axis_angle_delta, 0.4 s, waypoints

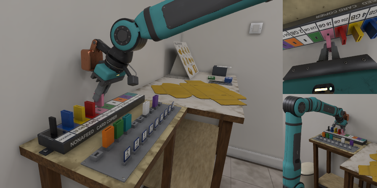R 776 43 79, 50 1 -86, 0 100 1, 11. Camera 415 482 258, 41 -87 -29, -90 -44 4

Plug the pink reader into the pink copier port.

position: 0.0 -0.1 -1.4; gripper: 0.0
